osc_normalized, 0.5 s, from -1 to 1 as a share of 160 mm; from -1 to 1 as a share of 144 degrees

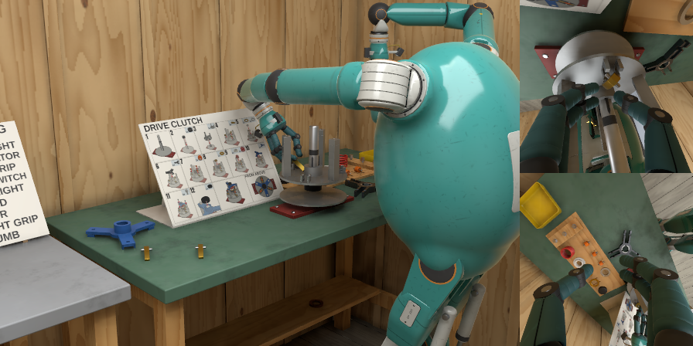R 400 -345 313, -1 0 -100, -80 60 0, 37, tips 0 -27 145, 12 26 147, -12 27 147. L 468 -5 146, -58 -20 -79, 0 -97 24, 20, tips 0 19 145, 12 -18 146, -12 -18 147. Base. Camera -708 1471 604, 64 -72 -26, -75 -66 -1

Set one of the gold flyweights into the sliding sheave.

[0.000, 0.000, 0.000, 0.000, 0.000, 0.000, 0.41, 0.000, 0.000, 0.000, 0.000, 0.000, 0.000, 0.000, 0.000, 0.000, -0.053, -0.021, -0.073, 0.000, 0.000, 0.000, 0.68, 0.000, 0.000, 0.000, 0.000, 0.000, 0.000, 0.000, 0.000, 0.000, 0.000, 0.000, 0.000]
